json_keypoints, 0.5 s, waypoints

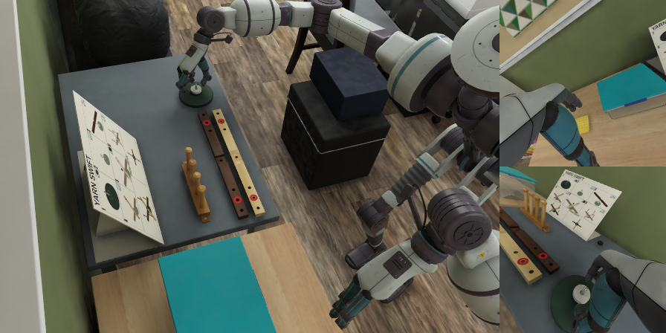R 579 -746 36, -1 18 -98, 99 12 1, 32, tips 24 22 137, 24 94 138, 9 54 92. L 765 235 345, 0 0 -100, -100 0 0, 119, tips 22 14 152, 30 -130 154, 6 -130 154. Base. Camera 1218 364 1210, -40 -47 -78, -82 57 8
{"right": {"points": [581.0, -767.0, 154.3, 553.3, -749.0, 36.0, 605.4, -742.9, 36.4], "thumb": [23.8, 21.6, 136.8], "index": [23.7, 94.4, 138.2], "middle": [8.6, 54.4, 92.1]}, "left": {"points": [765.5, 234.8, 465.1, 695.5, 234.5, 345.4, 834.5, 234.5, 344.9], "thumb": [21.5, 13.6, 151.9], "index": [29.9, -129.6, 153.6], "middle": [5.8, -130.1, 154.5]}, "base": [0.0, 0.0, 0.000]}

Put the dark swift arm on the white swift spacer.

{"right": {"points": [581.6, -766.0, 200.0, 554.1, -748.0, 81.7, 605.9, -741.9, 82.1], "thumb": [23.8, 21.7, 136.7], "index": [23.7, 94.6, 138.2], "middle": [8.6, 54.5, 92.8]}}
